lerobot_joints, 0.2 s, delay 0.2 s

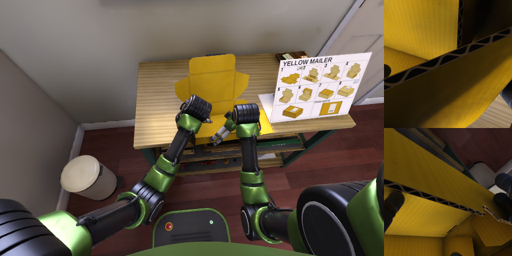R joints 0 -1 118 -3 -89 -133, 485 -170 37, -1 42 -91, -74 60 29, 99, tips 0 -58 145, 12 58 146, -12 58 146. L joints -36 17 100 -31 -114 -55, 538 -55 65, 37 -29 -88, -2 95 -32, 106, tips 0 50 146, 12 -75 146, -12 -71 146. Torso joints 529. Base. Head -5 59. Camera 98 -6 759, 51 -5 -86, -9 -100 0
{"right_j1.pos": 0.3, "right_j2.pos": -0.6, "right_j3.pos": 117.9, "right_j4.pos": -3.3, "right_j5.pos": -89.4, "right_j6.pos": -133.0, "right_grip.pos": 78, "right_thumb_x.pos": 0.0, "right_thumb_y.pos": -57.9, "right_thumb_z.pos": 145.4, "right_index_x.pos": 11.5, "right_index_y.pos": 57.8, "right_index_z.pos": 146.5, "right_middle_x.pos": -11.5, "right_middle_y.pos": 58.2, "right_middle_z.pos": 146.5, "left_j1.pos": -36.4, "left_j2.pos": 16.9, "left_j3.pos": 100.0, "left_j4.pos": -31.1, "left_j5.pos": -114.0, "left_j6.pos": -55.4, "left_grip.pos": 84, "left_thumb_x.pos": 0.0, "left_thumb_y.pos": 50.1, "left_thumb_z.pos": 145.8, "left_index_x.pos": 11.5, "left_index_y.pos": -75.3, "left_index_z.pos": 145.7, "left_middle_x.pos": -11.5, "left_middle_y.pos": -71.2, "left_middle_z.pos": 145.8, "t1.pos": 528.9, "forward.pos": 0.0, "left.pos": 0.0, "turn_left.pos": 0.0, "pan.pos": -5.1, "tilt.pos": 59.0}

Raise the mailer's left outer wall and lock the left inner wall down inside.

{"right_j1.pos": 0.9, "right_j2.pos": 0.0, "right_j3.pos": 115.8, "right_j4.pos": -1.9, "right_j5.pos": -90.0, "right_j6.pos": -133.1, "right_grip.pos": 85, "right_thumb_x.pos": 0.0, "right_thumb_y.pos": -67.0, "right_thumb_z.pos": 144.4, "right_index_x.pos": 11.5, "right_index_y.pos": 58.2, "right_index_z.pos": 146.4, "right_middle_x.pos": -11.5, "right_middle_y.pos": 57.4, "right_middle_z.pos": 146.5, "left_j1.pos": -30.3, "left_j2.pos": 10.1, "left_j3.pos": 108.6, "left_j4.pos": -18.4, "left_j5.pos": -101.2, "left_j6.pos": -56.1, "left_grip.pos": 74, "left_thumb_x.pos": 0.0, "left_thumb_y.pos": 53.8, "left_thumb_z.pos": 145.6, "left_index_x.pos": 11.5, "left_index_y.pos": -58.7, "left_index_z.pos": 146.8, "left_middle_x.pos": -11.5, "left_middle_y.pos": -53.5, "left_middle_z.pos": 146.6, "t1.pos": 528.3, "forward.pos": 0.0, "left.pos": -0.1, "turn_left.pos": 0.0, "pan.pos": -5.0, "tilt.pos": 59.0}
